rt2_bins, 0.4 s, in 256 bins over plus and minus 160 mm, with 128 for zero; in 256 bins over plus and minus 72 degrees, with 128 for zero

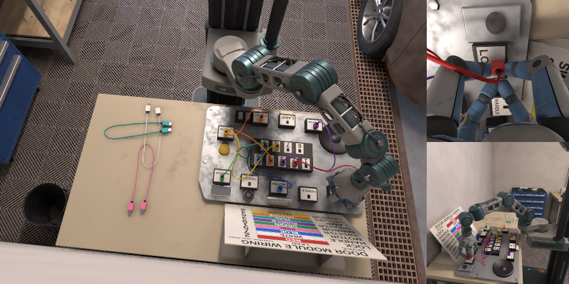R 566 415 72, 2 -3 -100, 69 -72 4, 14, tips 0 -22 156, 23 0 157, 0 11 151, -10 0 151. Base. Camera 830 6 1074, -38 -3 -93, -11 99 1

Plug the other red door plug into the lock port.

0 128 128 128 128 128 128 190 128 118 132 141 128 133 128 139 133 116 128 133 128 128 128
